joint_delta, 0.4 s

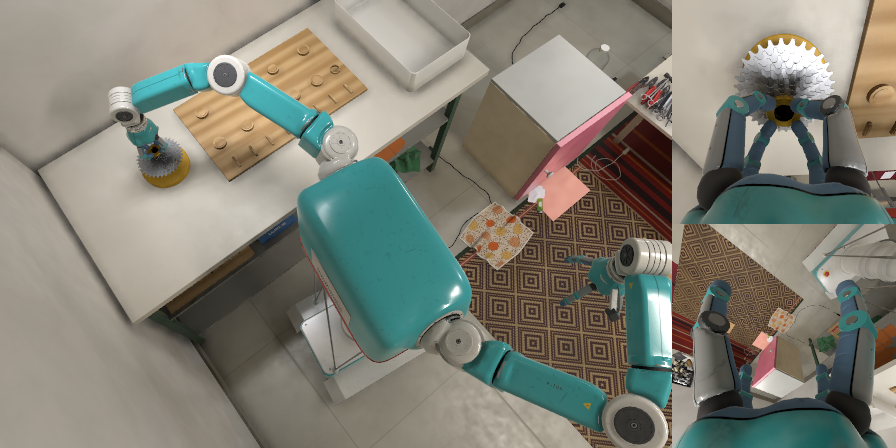R joints 113 84 -81 114 -60 98 145, 376 -305 282, 0 0 -100, 0 100 0, 126, tips 0 -73 123, 72 0 123, 0 72 123, -72 0 123. L joints 87 131 118 58 59 76 -117, -364 644 116, -1 1 -100, 68 74 0, 27, tips 0 19 121, 21 0 122, 0 -22 122, -22 0 122. Torso joints 385. Base. Camera -237 -268 1332, 17 33 -93, 87 -49 -1

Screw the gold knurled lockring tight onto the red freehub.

R500500500500500500499500r500500500 L501500501505501496499528t500516503i513500502m500489502r488500502 B500500500
